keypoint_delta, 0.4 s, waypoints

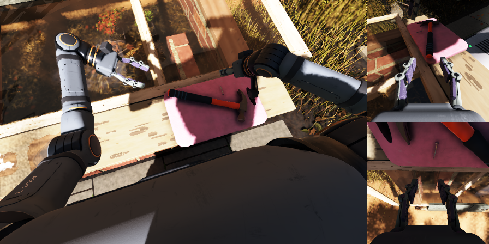R 179 502 436, -17 81 56, -96 0 -29, 49. L -150 485 397, 86 50 -6, -15 14 -98, 59. Camera 1019, 0 91 40, 100 0 0

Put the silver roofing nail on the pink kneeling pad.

R502486514500499500500500500 L500500500
